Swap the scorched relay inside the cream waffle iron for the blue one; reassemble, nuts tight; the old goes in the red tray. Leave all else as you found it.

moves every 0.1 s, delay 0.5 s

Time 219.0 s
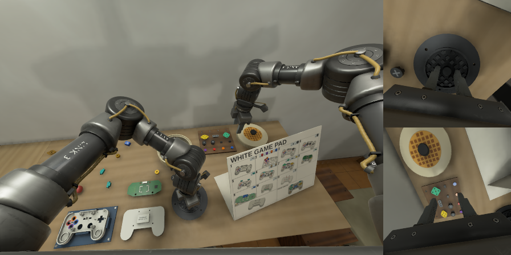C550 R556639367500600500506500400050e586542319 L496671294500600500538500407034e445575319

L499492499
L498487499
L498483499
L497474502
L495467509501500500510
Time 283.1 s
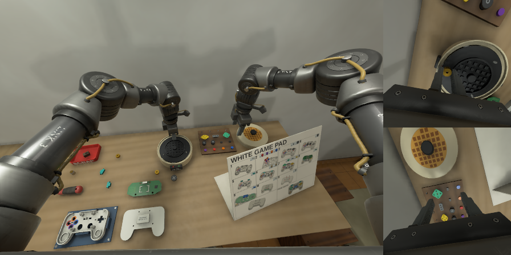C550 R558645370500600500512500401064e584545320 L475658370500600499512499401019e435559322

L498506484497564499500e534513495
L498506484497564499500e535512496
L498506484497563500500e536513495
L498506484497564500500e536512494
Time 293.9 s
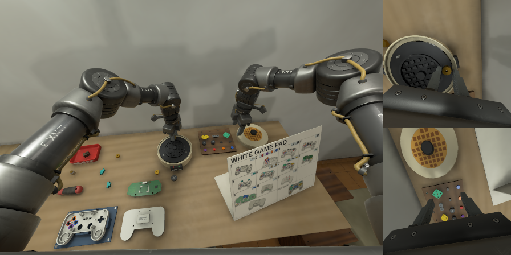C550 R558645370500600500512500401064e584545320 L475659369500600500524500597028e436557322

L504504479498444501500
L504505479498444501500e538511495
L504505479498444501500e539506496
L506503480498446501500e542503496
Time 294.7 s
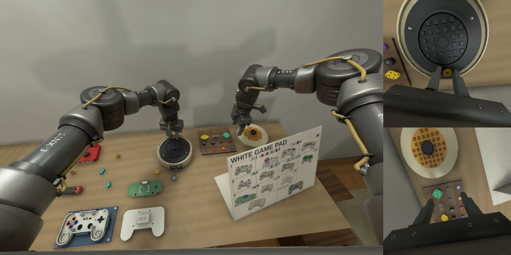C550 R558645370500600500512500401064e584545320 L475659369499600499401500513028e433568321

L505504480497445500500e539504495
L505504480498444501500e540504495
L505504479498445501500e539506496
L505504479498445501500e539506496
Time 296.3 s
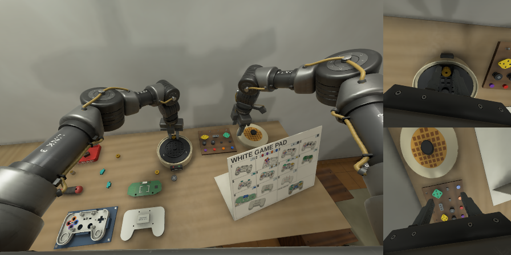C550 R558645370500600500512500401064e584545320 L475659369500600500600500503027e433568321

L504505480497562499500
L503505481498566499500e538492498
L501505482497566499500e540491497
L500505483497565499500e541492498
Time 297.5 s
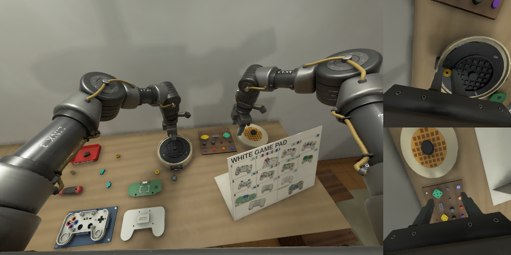C550 R558645370500600500512500401064e584545320 L475659369500600499500499400019e435559322

L499505485497562499500e535513495
L499505485497563499500e534511495
L499505486498563499500e534511496
L499505486498563499500e533513496
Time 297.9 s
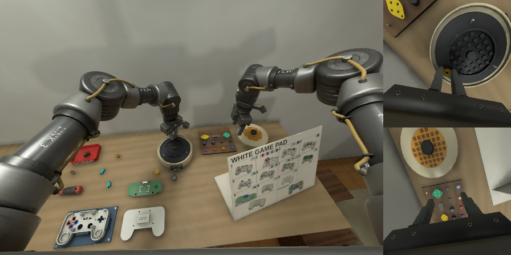C550 R558645370500600500512500401064e584545320 L475659369500600499426499433019e436559322

L499505486497562499500e535511494
L499505486497562499500e535511495
L499505486498563499500e533512496
L499505486498563499500e532513496
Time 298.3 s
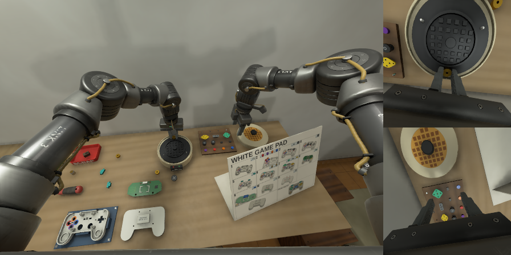C550 R558645370500600500512500401064e584545320 L475659369499600499401499510019e436558322

L499505486497563499500e535512496
L499505486497562500500e536513495
L499504487498563500500e535509496
L498504488498559500510
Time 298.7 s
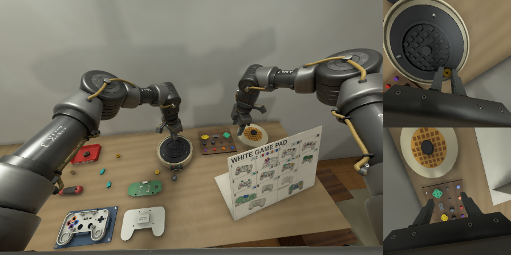C550 R558645370500600500512500401064e584545320 L475659369499600499441500581019e436558322

L498504488498538500509
L497504488498516500500
hold
hold
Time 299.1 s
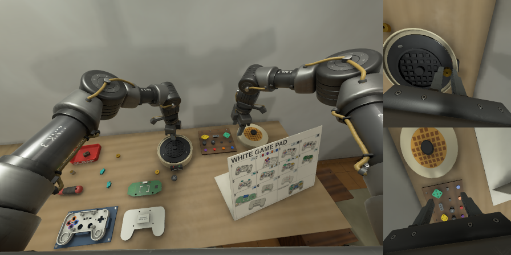C550 R558645370500600500512500401064e584545320 L475659369499600500520501598019e436558322

hold
hold
hold
hold
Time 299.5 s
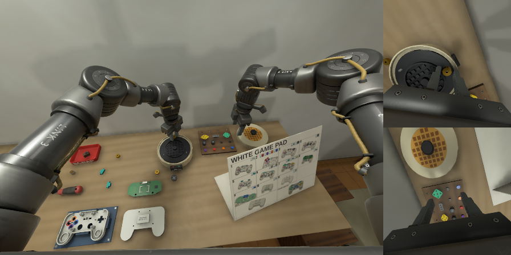C550 R558645370500600500512500401064e584545320 L475659369500600500560500580028e437555322

hold
L497505487498479501500
L498505485498456501500
L498506484498443502500
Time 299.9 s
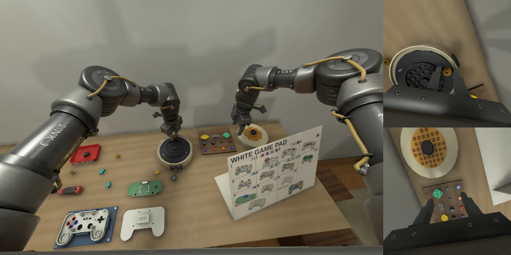C550 R558645370500600500512500401064e584545320 L475659369500600500559500580028e437555322

L499506483497443502500
L501505482497443501500
L502505480498444501500
L503505479498444501500
L505504479497445501500
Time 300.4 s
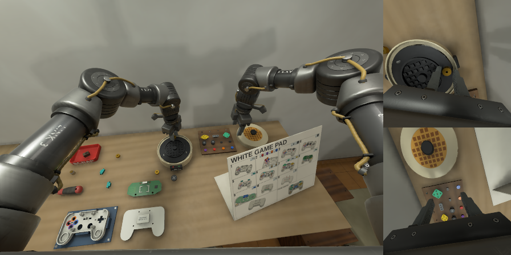C550 R558645370500600500512500401064e584545320 L475659369500600500534500594028e435557322

L505504479497445501500
L506504479497445501500e542509495
L505505479498445501500e540504497
L506503481498445501500e541501496
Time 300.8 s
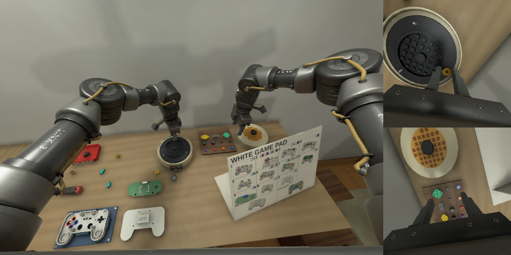C550 R558645370500600500512500401064e584545320 L475659369500600499453500588028e434563322

L505503480498445501500e540504496
L506503480498445501500e541505496
L505504479498445501500e540505497
L506504479497446501500e542505495
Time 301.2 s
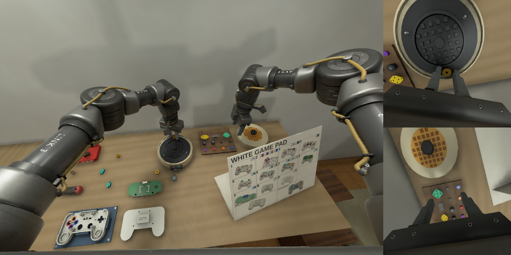C550 R558645370500600500512500401064e584545320 L475659369500600498403500524028e434568321

L506503480498446501500e540505495
L506504479498445501500e540505496
L505504479498445501500e539504496
L505504479497445500500e540505497
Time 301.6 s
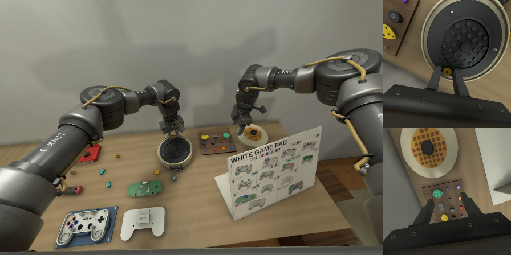C550 R558645370500600500512500401064e584545320 L475659369500600499417499444028e433568321

L506503480498445500500e539504497
L506504479498445501500e540505496
L506504480498445501500e541504496
L505504480497445501500e542505495
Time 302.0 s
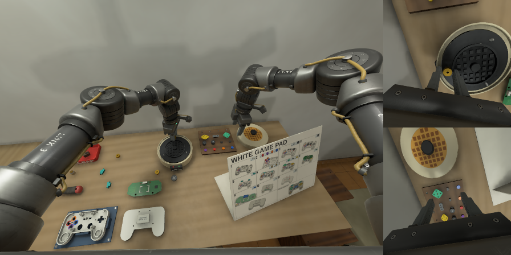C550 R558645370500600500512500401064e584545320 L475659369500600499485499401028e433568321

L505503480498445500500e539504497
L507503480498449500472e538507495
L506503480498469500500
hold
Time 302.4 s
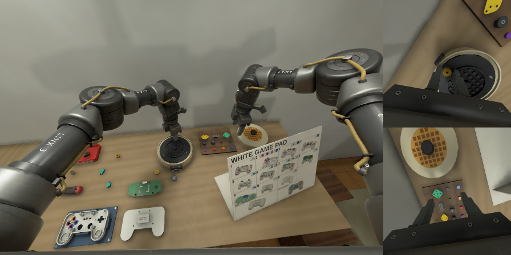C550 R558645370500600500512500401064e584545320 L475659369500600500563500422028e433568321

L506503480498503500500
L507503480498508500500
L506503480497528499500
L505504480497550499500
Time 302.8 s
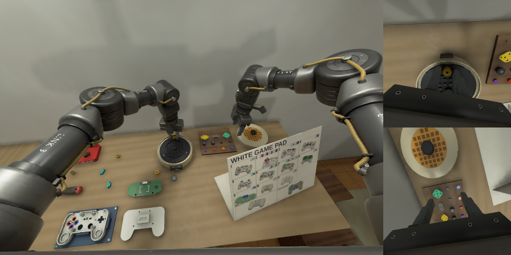C550 R558645370500600500512500401064e584545320 L475659369500600500600500492028e433568321

L503504481497562499500
L502505481498564499500
L501505482498564499500e539491498
L500505483497563499500e541491497
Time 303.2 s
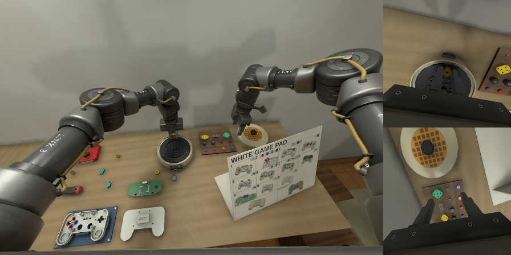C550 R558645370500600500512500401064e584545320 L475659369500600500600500505020e433569321

L499505485497563500500
L498505485497563500500
L498504485498562500500e537506497
L498504485498562500500e534512496
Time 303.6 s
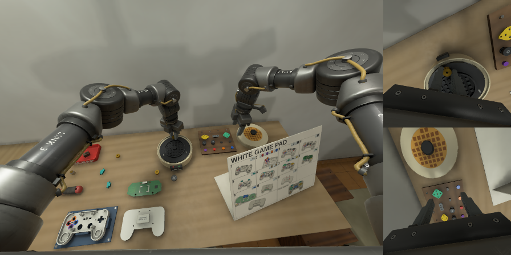C550 R558645370500600500512500401064e584545320 L475659369500600499580500440020e433565322

L498505485497562500500e536514494
L498504485498562500500e535512495
L498504485498563500500e536513496
L498505485497562500500e536512494
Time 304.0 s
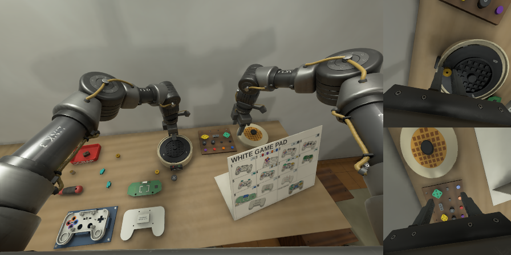C550 R558645370500600500512500401064e584545320 L475659369500600499509499400020e435558322

L498505485497563499500e534512496
L498504485497563499500e534511494
L498504485498563499500e533513496
L498504485498562499500e533513496
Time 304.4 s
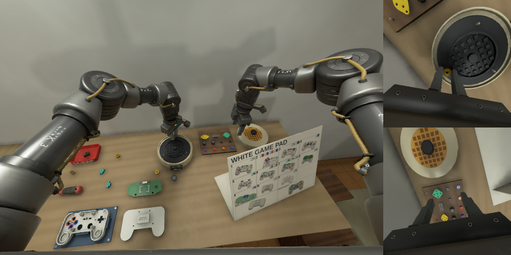C550 R558645370500600500512500401064e584545320 L475659369500600499433499426020e436558322

L498504485497562499500e534512495
L498504485497562499500e535512497
L498504485497562499500e535512497
L498504486497563499500e535511495
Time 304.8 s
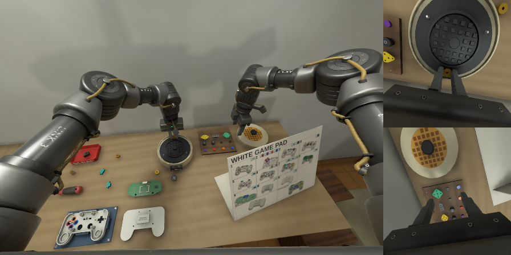C550 R558645370500600500512500401064e584545320 L475659369499600499400499500020e436558322

L498504485497563500500e536510495
L498504485498563500500e534512497
L498504486498563500500e534509496
L497504487498558499510
